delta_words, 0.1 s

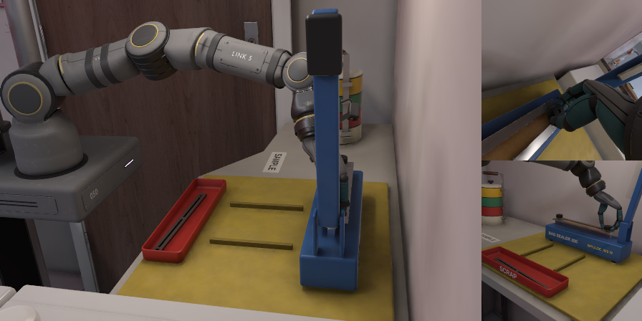R 118 378 681, 0 100 1, 11 1 -99, 19, tips 11 23 105, 18 54 105, 3 54 106. Base. Camera 491, -3 39 92, 100 7 0

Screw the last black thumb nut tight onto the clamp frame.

R up 1 ccw 7 close 2t502501500i500502500m500500499 B500500500
